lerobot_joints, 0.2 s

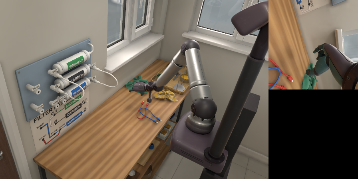R joints 51 61 19 100 -33 -32 -45, 580 -287 138, 37 -46 -81, 90 40 18, 49, tips 15 3 125, 15 90 125, 6 43 75, -10 40 66, -21 39 59. Torso joints 804. Camera -39 939 1108, 38 -73 -57, -85 -51 9
{"j1.pos": 50.9, "j2.pos": 60.8, "j3.pos": 18.6, "j4.pos": 100.2, "j5.pos": -33.4, "j6.pos": -32.0, "j7.pos": -45.2, "grip.pos": 51, "thumb_x.pos": 14.7, "thumb_y.pos": 3.0, "thumb_z.pos": 124.6, "index_x.pos": 15.0, "index_y.pos": 90.0, "index_z.pos": 124.9, "middle_x.pos": 6.0, "middle_y.pos": 43.5, "middle_z.pos": 74.5, "ring_x.pos": -9.8, "ring_y.pos": 40.2, "ring_z.pos": 66.1, "little_x.pos": -21.1, "little_y.pos": 39.0, "little_z.pos": 59.2, "t1.pos": 803.8}

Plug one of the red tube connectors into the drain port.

{"j1.pos": 39.7, "j2.pos": 63.3, "j3.pos": 7.7, "j4.pos": 97.9, "j5.pos": -12.0, "j6.pos": -35.7, "j7.pos": -55.0, "grip.pos": 51, "thumb_x.pos": 15.6, "thumb_y.pos": 3.2, "thumb_z.pos": 124.3, "index_x.pos": 15.0, "index_y.pos": 90.0, "index_z.pos": 124.9, "middle_x.pos": 6.2, "middle_y.pos": 43.2, "middle_z.pos": 73.8, "ring_x.pos": -9.9, "ring_y.pos": 40.7, "ring_z.pos": 65.8, "little_x.pos": -20.9, "little_y.pos": 38.9, "little_z.pos": 59.3, "t1.pos": 803.7}
